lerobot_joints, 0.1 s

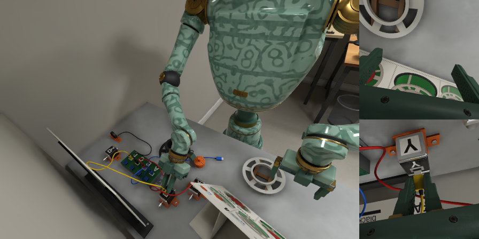R joints 41 14 -68 69 20 -65 86, 566 -89 77, 68 -1 -74, 2 100 0, 15. L joints 37 55 -59 115 90 -105 85, 351 271 150, 1 0 -100, 0 100 0, 110. Torso joints 512. Base. Camera 714 188 697, -53 -51 -68, -59 79 -13
{"right_j1.pos": 40.9, "right_j2.pos": 13.8, "right_j3.pos": -68.3, "right_j4.pos": 69.1, "right_j5.pos": 20.0, "right_j6.pos": -65.2, "right_j7.pos": 86.2, "right_grip.pos": 13, "left_j1.pos": 36.7, "left_j2.pos": 55.3, "left_j3.pos": -59.2, "left_j4.pos": 115.2, "left_j5.pos": 89.9, "left_j6.pos": -104.6, "left_j7.pos": 85.4, "left_grip.pos": 100, "t1.pos": 512.4, "forward.pos": 0.0, "left.pos": 0.0, "turn_left.pos": 0.0}

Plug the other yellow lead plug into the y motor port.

{"right_j1.pos": 40.8, "right_j2.pos": 13.6, "right_j3.pos": -68.5, "right_j4.pos": 68.3, "right_j5.pos": 19.6, "right_j6.pos": -64.4, "right_j7.pos": 86.1, "right_grip.pos": 0, "left_j1.pos": 36.7, "left_j2.pos": 55.3, "left_j3.pos": -59.2, "left_j4.pos": 115.2, "left_j5.pos": 89.9, "left_j6.pos": -104.6, "left_j7.pos": 85.4, "left_grip.pos": 100, "t1.pos": 512.4, "forward.pos": -0.1, "left.pos": -0.1, "turn_left.pos": 0.0}
